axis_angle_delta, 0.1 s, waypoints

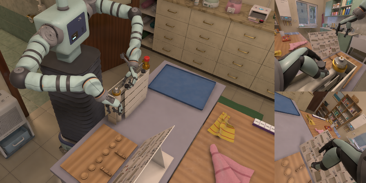R 495 -398 1140, 0 0 -100, 99 17 0, 23, tips 13 15 105, 12 64 105, 6 37 62. L 452 -153 1094, -34 -66 -67, -89 46 0, 20, tips 13 -17 105, 13 -62 106, 5 -36 62. Base. Camera 821 -1034 1968, -23 68 -69, 93 36 4

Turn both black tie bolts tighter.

right position: 0.0 0.0 0.0; rotation: 0.22 0.92 -0.32 0.3; gripper: 2.4; thumb: 0.0 -0.1 0.0; index: 0.0 0.0 0.0; middle: 0.0 0.0 0.0
left position: 0.4 0.6 0.1; rotation: 0.01 0.01 1.00 5.5; thumb: 0.0 0.0 0.0; index: 0.0 0.0 0.0; middle: 0.0 0.0 0.0
base: 0.0 0.0 0.0
